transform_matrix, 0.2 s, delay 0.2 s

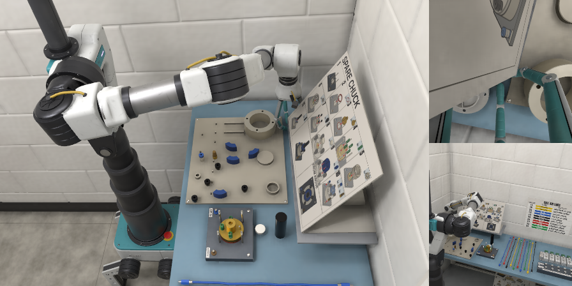R 592 135 15, 6 -3 -100, -94 33 -7, 21, tips 0 -17 200, 15 8 200, -15 8 200. Base. Camera 476 -830 1073, -10 64 -76, 99 5 -9
matrix: -0.329 -0.942 0.058 0.592 -0.944 0.328 -0.033 0.135 0.012 -0.066 -0.998 0.015; gripper: 0.021; thumb: 0.000 -0.017 0.200; index: 0.015 0.008 0.200; middle: -0.015 0.008 0.200
base: 0.000 0.000 0.000

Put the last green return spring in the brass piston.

matrix: -0.329 -0.942 0.059 0.592 -0.944 0.328 -0.033 0.135 0.012 -0.066 -0.998 0.015; gripper: 0.000; thumb: 0.000 -0.008 0.200; index: 0.007 0.004 0.200; middle: -0.007 0.004 0.200
